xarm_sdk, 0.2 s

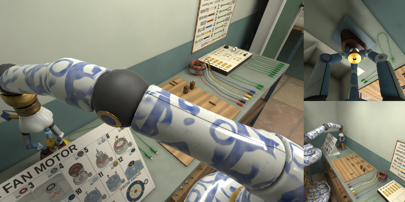R 684 159 147, -1 1 -100, 1 -100 -1, 27, tips 0 -21 146, 19 10 146, -19 10 147. Base. Camera 204 243 632, 44 -62 -65, -81 -58 0
arm.set_servo_cartesian([683.5, 158.8, 147.0, -179.3, 0.3, 0.6])
arm.set_gripper_position(162)
arm.move_thumb(0.0, -21.4, 146.3)
arm.move_index(19.2, 10.3, 146.3)
arm.move_middle(-19.0, 10.2, 146.6)
base.move(0.0, 0.0, 0.0)

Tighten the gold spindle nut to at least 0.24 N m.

arm.set_servo_cartesian([683.0, 158.1, 147.9, -179.8, 0.4, -26.9])
arm.set_gripper_position(76)
arm.move_thumb(0.0, -13.2, 141.9)
arm.move_index(6.3, 6.2, 141.0)
arm.move_middle(-6.2, 2.8, 140.4)
base.move(0.0, 0.1, 0.0)
